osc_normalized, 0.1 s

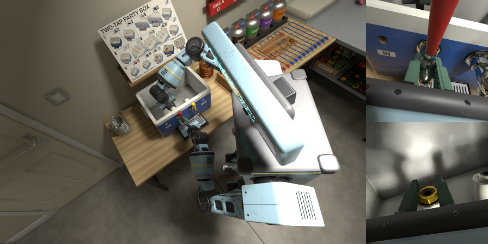R 462 -327 145, -19 -14 -97, -79 -57 23, 30. L 387 -218 163, 57 -74 -36, -80 -59 -4, 23. Base. Camera 207 273 1079, 17 -46 -87, -99 -5 -16

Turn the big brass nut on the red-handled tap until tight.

[-0.004, -0.003, 0.006, -0.058, 0.083, -0.013, 1.00, 0.000, 0.000, 0.000, 0.000, 0.000, 0.000, 0.99, 0.000, 0.000, 0.000]
